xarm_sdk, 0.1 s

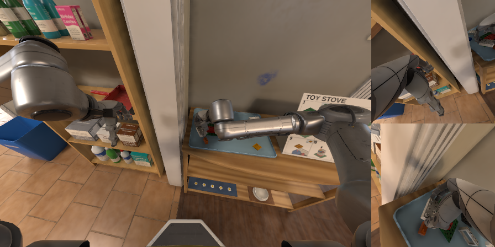R 574 -80 70, 0 -1 -100, 95 31 -1, 57, tips 13 14 134, 26 87 135, 7 87 135, -11 46 61. L 432 225 230, 0 0 -100, -100 0 0, 104, tips 9 10 133, 25 -112 135, 6 -113 135, -11 -113 131. Base. Camera 136 1 557, 70 0 -71, 0 -100 0
right.set_servo_cartesian([574.2, -79.9, 69.8, -179.7, 0.3, 107.9])
right.set_gripper_position(467)
right.move_thumb(12.6, 14.0, 134.0)
right.move_index(25.9, 87.0, 135.2)
right.move_middle(6.8, 87.3, 135.0)
right.move_ring(-11.0, 45.7, 60.7)
left.set_servo_cartesian([432.2, 224.9, 229.8, 179.9, -0.1, -90.0])
left.set_gripper_position(850)
left.move_thumb(8.8, 10.0, 133.1)
left.move_index(24.9, -112.4, 134.9)
left.move_middle(6.5, -112.6, 135.3)
left.move_ring(-11.4, -113.2, 131.3)
base.move(0.0, 0.0, 0.0)

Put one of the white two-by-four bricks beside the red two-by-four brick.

right.set_servo_cartesian([593.1, -100.5, 74.9, -179.8, -0.2, 124.9])
right.set_gripper_position(345)
right.move_thumb(16.5, 58.3, 121.0)
right.move_index(23.7, 62.2, 130.2)
right.move_middle(5.8, 64.5, 128.1)
right.move_ring(-11.0, 46.1, 59.8)
left.set_servo_cartesian([432.3, 224.9, 229.9, 179.9, 0.0, -90.0])
